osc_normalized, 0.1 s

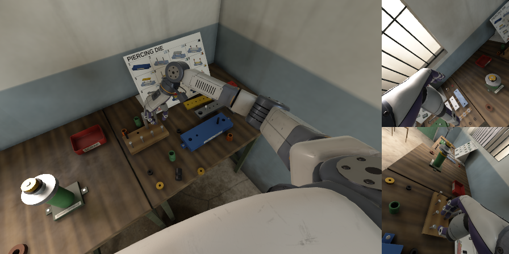R 579 -88 972, -1 0 -100, 6 100 0, 26, tips 15 26 124, 24 67 125, 6 67 126, -10 40 66, -21 39 59. L 357 514 1380, 0 0 -100, -100 0 0, 96, tips 15 12 123, 21 -106 124, 4 -106 125, -13 -107 122, -28 -104 102. Base. Head -24 53. Camera 117 -30 1513, 55 -24 -80, -41 -91 0

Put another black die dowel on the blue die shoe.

[0.032, 0.149, 0.005, -0.001, 0.002, 0.068, 0.46, 0.000, 0.000, 0.000, 0.000, 0.000, 0.000, 0.000, 0.000, 0.000, 0.000, 0.000, 0.000, 0.000, 0.000, 0.000, 0.000, 0.000, 0.000, 0.000, 0.000, 0.000, -1.00, 0.000, 0.000, 0.000, 0.000, 0.000, 0.000, 0.000, 0.000, 0.000, 0.000, 0.000, 0.000, 0.000, 0.000, 0.000, 0.000, 0.000, 0.000, 0.000, 0.000]
